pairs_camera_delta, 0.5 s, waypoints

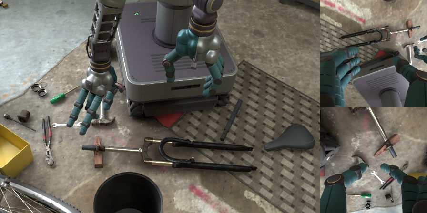R -262 15 1555, -10 75 66, -52 52 -67, 45, tips 0 -38 232, 37 164 206, 0 35 234, -37 159 211. L 116 -94 1279, -6 65 76, -97 -20 9, 108, tips 0 77 232, 37 -59 234, 0 -59 234, -37 -60 234. Camera 1402, 7 -64 -76

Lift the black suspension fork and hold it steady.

R: position x=+21 y=+43 z=-28 rotation rx=-1.6 ry=-15.9 rz=-14.2 grip=+1 thumb thumb_x=+0 thumb_y=+0 thumb_z=+0 index index_x=+0 index_y=+0 index_z=+0 middle middle_x=+0 middle_y=+0 middle_z=+0 ring ring_x=+0 ring_y=+7 ring_z=-7 | L: position x=-2 y=-7 z=-23 rotation rx=+2.0 ry=-14.0 rz=-14.8 grip=-35 thumb thumb_x=+0 thumb_y=-22 thumb_z=+0 index index_x=+0 index_y=+16 index_z=+0 middle middle_x=+0 middle_y=+16 middle_z=+0 ring ring_x=+0 ring_y=+19 ring_z=+0
